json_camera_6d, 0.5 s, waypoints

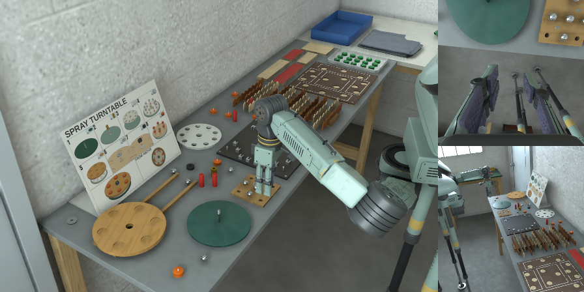R 138 109 1301, 2 83 56, 47 -50 73, 38. Base. Camera 992, -1 -83 -56
{"arm": {"position": [0.138, 0.109, 1.301], "rotation": [-0.882, -0.253, 0.397, 0.471, -0.502, 0.726], "gripper": 0.038}, "base": [0.000, 0.000, 0.000]}

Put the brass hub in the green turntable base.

{"arm": {"position": [0.077, 0.071, 1.398], "rotation": [-0.787, -0.341, 0.513, 0.616, -0.450, 0.646], "gripper": 0.038}, "base": [0.000, 0.000, 0.000]}
